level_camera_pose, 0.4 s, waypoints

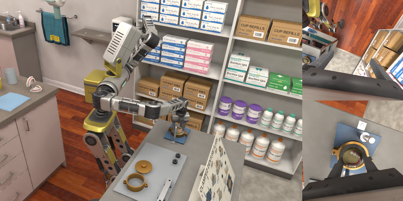R 249 1004 1313, 0 100 0, 99 0 11, 55. L 2 650 1844, 0 100 0, 22 0 97, 110. Base. Camera 1052, 4 52 85, 100 -7 0
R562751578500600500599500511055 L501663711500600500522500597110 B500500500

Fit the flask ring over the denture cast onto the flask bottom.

R562749578500600500599500511068
